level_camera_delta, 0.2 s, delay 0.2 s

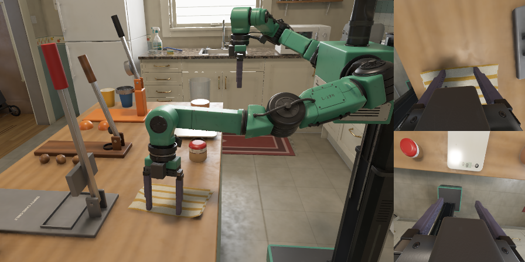R 154 265 1054, 0 100 0, 10 0 99, 80. L -97 470 581, -4 99 -14, -97 0 25, 70. Camera 485, -1 41 91, 100 2 0

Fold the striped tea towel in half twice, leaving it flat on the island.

R499500500 L500500500500500500501
